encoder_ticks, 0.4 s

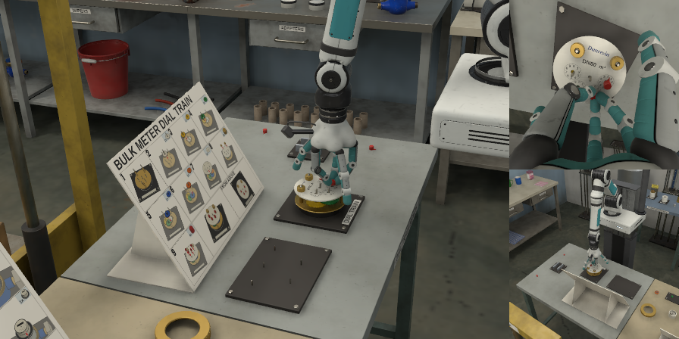R joints -10 34 135 -1 10 135, 397 59 77, 0 0 -100, -57 -82 0, 5, tips 0 -9 145, 94 -30 143, 6 8 146, -6 12 147, -94 -31 143. Torso joints 824. Base. Camera -24 1389 852, 37 -80 -47, -92 -40 -4
1936,2439,3590,2040,2163,3588,5,0,-9,145,94,-30,143,6,8,146,-6,12,147,-94,-31,143,824,0,0,2048

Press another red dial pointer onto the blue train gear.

1935,2458,3584,2041,2150,3587,7,-1,13,130,91,-29,145,-8,-8,132,6,-8,132,-92,-30,144,824,0,0,2048
